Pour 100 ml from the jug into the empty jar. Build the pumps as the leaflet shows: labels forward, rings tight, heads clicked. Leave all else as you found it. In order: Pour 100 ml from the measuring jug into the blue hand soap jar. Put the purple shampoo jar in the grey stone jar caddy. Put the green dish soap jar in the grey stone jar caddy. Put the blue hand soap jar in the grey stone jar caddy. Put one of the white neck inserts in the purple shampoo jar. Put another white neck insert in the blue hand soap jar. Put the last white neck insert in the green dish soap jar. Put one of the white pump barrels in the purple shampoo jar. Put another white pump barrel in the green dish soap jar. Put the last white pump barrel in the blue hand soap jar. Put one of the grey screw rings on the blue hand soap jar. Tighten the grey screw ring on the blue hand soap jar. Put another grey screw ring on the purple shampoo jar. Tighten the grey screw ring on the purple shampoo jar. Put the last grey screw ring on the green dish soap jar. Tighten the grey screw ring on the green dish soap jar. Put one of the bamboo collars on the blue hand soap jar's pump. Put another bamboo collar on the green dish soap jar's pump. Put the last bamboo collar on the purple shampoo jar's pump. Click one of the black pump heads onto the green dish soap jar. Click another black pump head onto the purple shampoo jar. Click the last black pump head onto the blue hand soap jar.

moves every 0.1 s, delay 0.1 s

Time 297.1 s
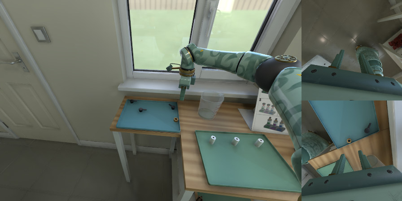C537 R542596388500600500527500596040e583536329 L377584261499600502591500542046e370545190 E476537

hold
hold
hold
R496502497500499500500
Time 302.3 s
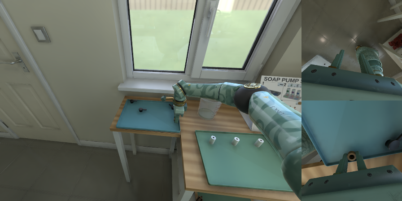C537 R539637385501600500508500600024e577556330 L377584261499600502591500542046e370545190 E476537

hold
hold
R500494500
R500486500
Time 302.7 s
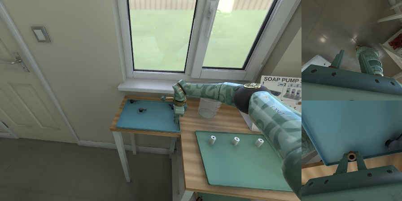C537 R539637385501600500508500600024e576556330 L377584261499600502591500542046e370545190 E476537

R501474500500501500500
R502463500500502500500
R504452500500504500500
R508447501500505500500
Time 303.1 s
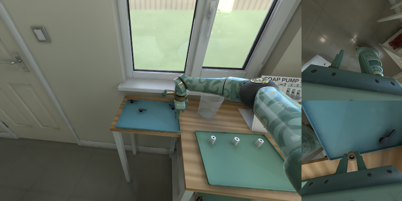C537 R539626386500600501510499600024e579550330 L377583261499600502591500542046e370545190 E476537

R513451503500505500500
R518458504499505500500
R526465506499505500500
R533470508500504500500
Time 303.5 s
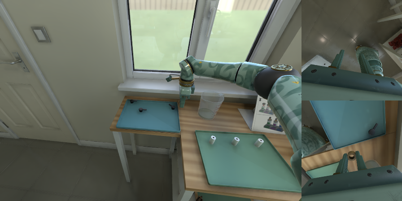C537 R544606387500600501517499598024e585540328 L377584261499600502591500542046e370545190 E476537

R535473509500504500500
R532476508500504499500
R523482506500503499500
R515489503500502500500
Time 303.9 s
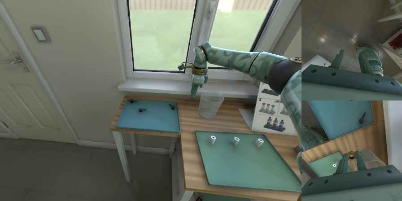C537 R558594390500600501523499597024e590535326 L377583261499600502591500542046e370545190 E476537

R507495501
hold
R500500500500500499500
hold
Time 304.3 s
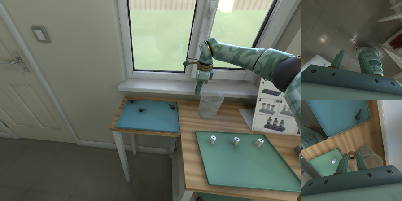C537 R562591391500600501525499597024e591534325 L377583261499600502591500542046e370545190 E476537

hold
hold
hold
B499499498
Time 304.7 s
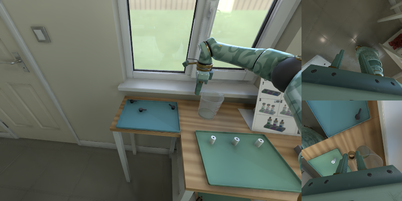C537 R562591391501600501525499597024e591534325 L377583261499600502591500542046e370545190 E476537

B496494492
B492487482
B488480472
B483473463
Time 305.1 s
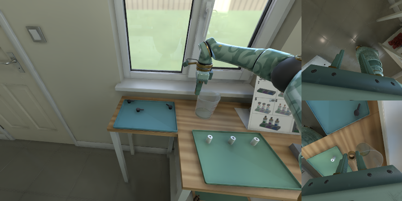C537 R562591391501600501525499597024e591534325 L377584261500600502591500542046e371545190 E476537

R502500499500500501500 B479468456
B476464449
B474461444
B472458441
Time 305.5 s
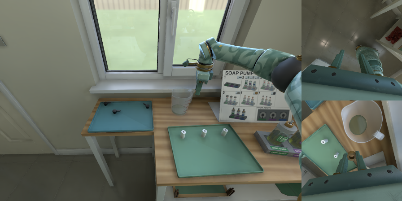C537 R562591391500600500525499597024e596534323 L377584261500600502591500542046e373545192 E476537

B471457439
B471458440
B472460443
B474462446
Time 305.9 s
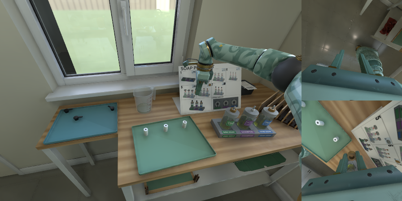C537 R562592391500600500525500597024e590534325 L377583260499600501591500542046e370545189 E476537

B477465451
B481470457
B485476466
B489482475
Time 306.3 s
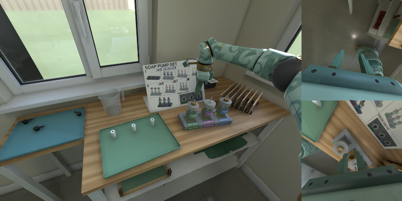C537 R562592391500600500525500597024e590534325 L377583260499600501591500542046e370545190 E476537

B493489486
R499499500
hold
hold
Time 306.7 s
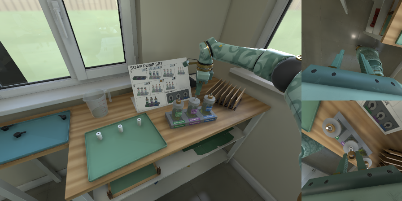C537 R562592391500600501525500597024e590534325 L377583261499600501591500542046e370545190 E476537

hold
hold
hold
hold
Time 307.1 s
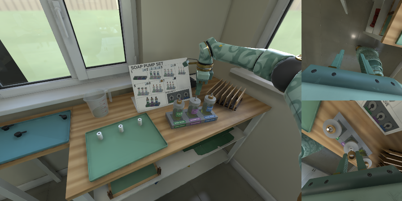C537 R562591391500600500525499597024e591534325 L377583261499600502591500542046e370545190 E476537

hold
hold
hold
hold
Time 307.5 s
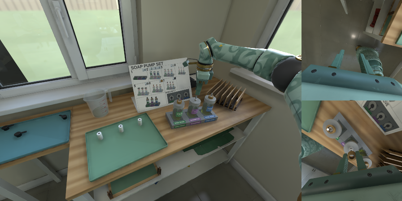C537 R562591391500600500525499597024e591534325 L377583261499600502591500542046e370545190 E476537

hold
hold
hold
R500502498
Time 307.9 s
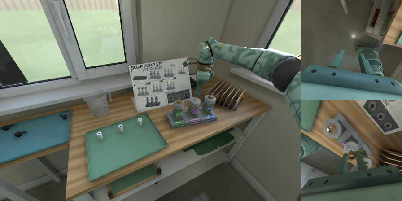C537 R562591391500600500525499597024e591534325 L377583261499600502591500542046e370545190 E476537

R501505496
R501504497
hold
hold
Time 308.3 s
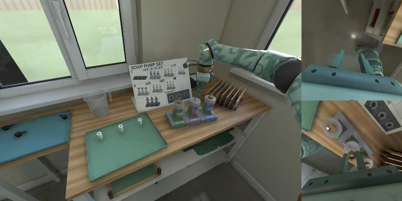C537 R562593390500600500525499597024e592535325 L377584261499600502591500542046e370545190 E476537

hold
hold
hold
hold
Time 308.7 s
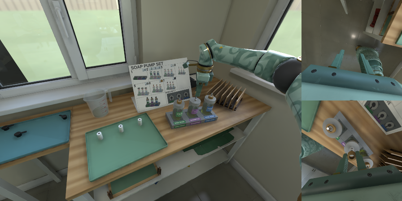C537 R562593390500600500525500597024e592535325 L377583261499600502591500542046e370545190 E476537

hold
hold
hold
hold
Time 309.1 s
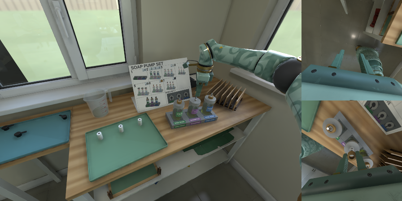C537 R562593390500600500525499597024e592535325 L377583261499600502591500542046e370545190 E476537

hold
hold
hold
hold
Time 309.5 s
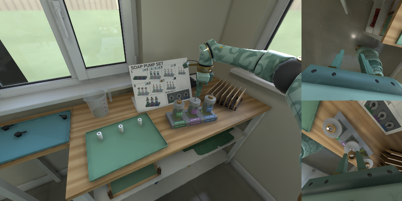C537 R562593390500600501525499597024e592535325 L377583261499600502591500542046e370545190 E476537

hold
R500505500
R500511500
R500514500
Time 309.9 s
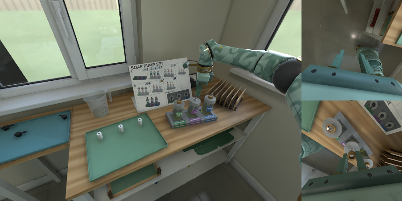C537 R562594391500600501525499597024e592535325 L377583261499600502591500542046e370545190 E476537

R500513500
R500510500
R500508499
R500508499
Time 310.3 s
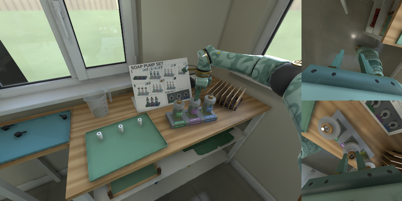C537 R562599391500600500525500597024e591538325 L377583261499600502591500542046e370545190 E476537

R500508500
hold
R500501500
hold
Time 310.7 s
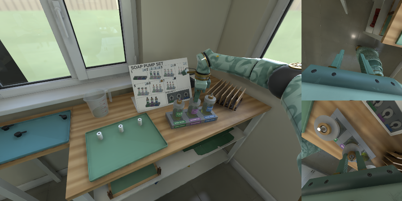C537 R562603391500600500525500597024e591539325 L377583261499600502591500542046e370545190 E476537

hold
hold
hold
R501499499500500500518
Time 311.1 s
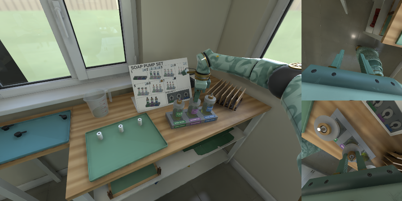C537 R562602391500600501525499597024e591539325 L377583261499600502591500542046e370545190 E476537

hold
hold
R500500500
hold
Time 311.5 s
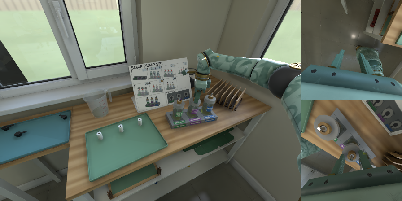C537 R562602391500600501525499597042e591539325 L377583261499600502591500542046e370545190 E476537

hold
hold
hold
hold
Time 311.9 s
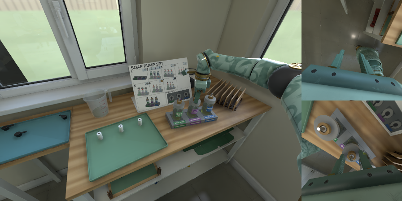C537 R562603391500600500525499597042e591539325 L377583261499600502591500542046e370545190 E476537

hold
hold
hold
hold
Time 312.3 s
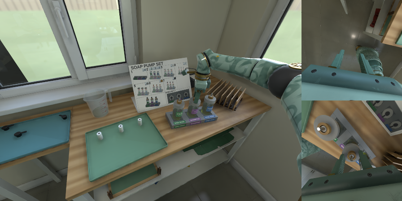C537 R562603391500600500525499597042e591539325 L377583261499600502591500542046e370545190 E476537

hold
hold
hold
hold
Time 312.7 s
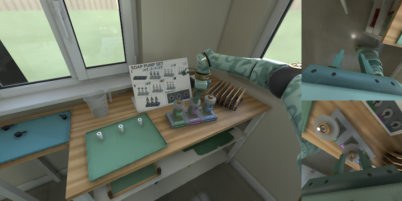C537 R562603391500600500525499597042e591539325 L377583261499600502591500542046e370545190 E476537

hold
R500499499
R500495500
R500491501500501500500
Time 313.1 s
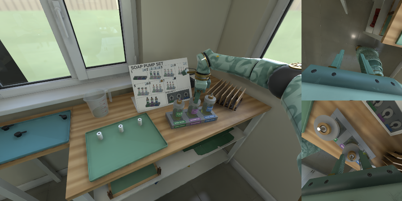C537 R562602391500600500525499597042e591539325 L377583261499600502591500542046e370545190 E476537

R499487504500502500500
R499485507500503500500
R498487508
R499492507500502500500
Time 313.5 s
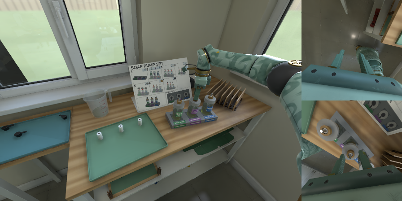C537 R562598392500600500527499596042e589537326 L377583261499600502591500542046e370545190 E476537

R499496504
hold
hold
hold
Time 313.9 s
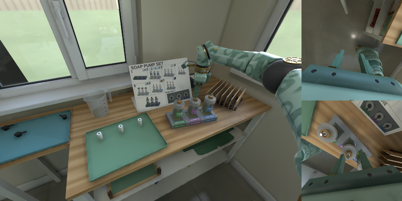C537 R561596394500600500529500596042e587536327 L377584261499600502591500542046e370545190 E476537

hold
hold
hold
B502503504
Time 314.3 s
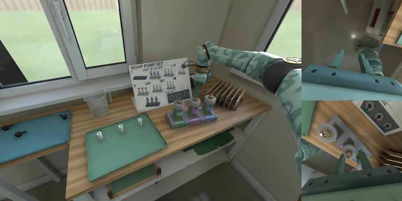C537 R561596394500600500529499596042e587536327 L377583261499600502591500542046e370545190 E476537

B504507510
B507511516
B510516522
B513520528
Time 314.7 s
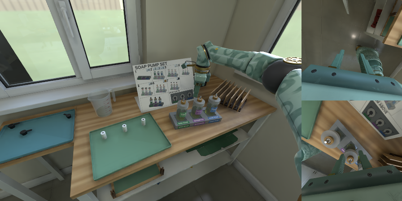C537 R561596394500600500529500596042e587536327 L377583261499600502591500542046e370545190 E476537

B515524533
B517528539
B519531544
B520534547
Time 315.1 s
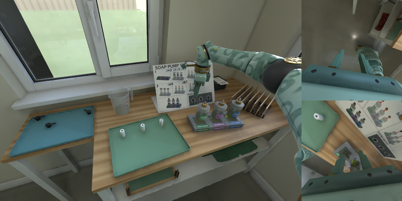C537 R561596394500600500529500596042e586536327 L377583260499600502591500542046e370545190 E476537

B522537551
B523539554
B524540556
B525542558
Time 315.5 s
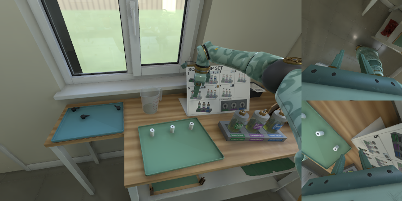C537 R561596394500600500529500596042e587536327 L377583260499600502591500542046e370545190 E476537

B525542558
B525542558
B525542558
B524540556
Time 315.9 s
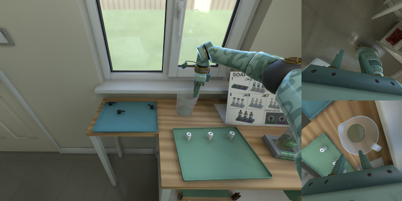C537 R561596394500600500529500596042e587536327 L377583261499600502591500542046e370545190 E476537

B523538553
B522537551
B520535548
B519531544
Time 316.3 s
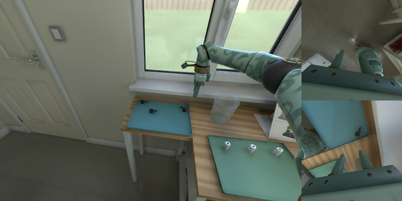C537 R561596394500600500529500596042e587536327 L377583261499600502591500542046e370545190 E476537

B517528539
B515524534
B512520528
B510516523
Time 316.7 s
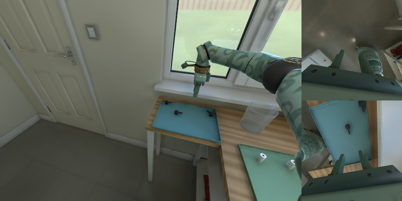C537 R561596394500600500529500596042e587536327 L377584261500600502591500542046e371545190 E476537

B508512516
B505507510
hold
R502500500
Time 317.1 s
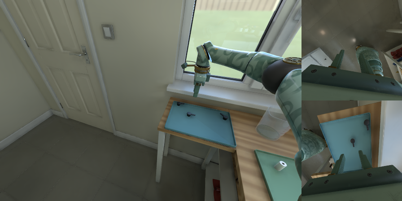C537 R561595394501600500529499596042e587536327 L377584261500600502591500542046e371545190 E476537

hold
hold
hold
hold
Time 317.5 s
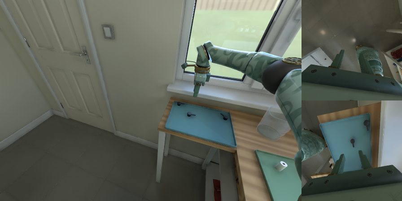C537 R561596395500600500529500596042e587536327 L377583261499600502591500542046e370545190 E476537

hold
hold
hold
hold
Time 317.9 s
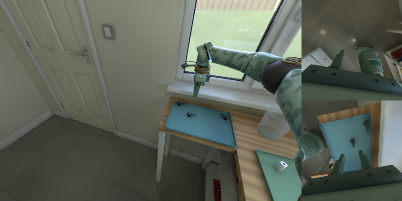C537 R561596395500600500529499596042e587536327 L377583261499600502591500542046e370545190 E476537

hold
hold
hold
hold
